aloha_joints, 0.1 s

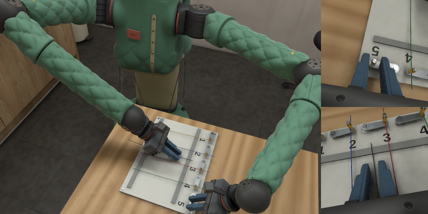R joints 117 11 -125 106 133 -7 156, 684 263 823, 7 76 -64, 100 -9 0, 14. L joints 98 55 -104 82 140 -73 98, 859 342 838, -9 -70 -70, -99 13 0, 18. Torso joints 457. Base. Camera 1289 333 1679, -68 -15 -71, -22 98 1
[1.715, 0.966, -1.812, 1.429, 2.448, -1.266, 1.717, 0.16, 2.034, 0.186, -2.179, 1.854, 2.313, -0.126, 2.716, 0.13, 0.457, 0.000, 0.000, 0.000]

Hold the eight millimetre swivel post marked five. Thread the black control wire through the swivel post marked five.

[1.719, 0.967, -1.814, 1.436, 2.437, -1.261, 1.721, 0.00, 2.034, 0.185, -2.179, 1.855, 2.313, -0.125, 2.717, 0.00, 0.457, 0.000, 0.000, 0.000]
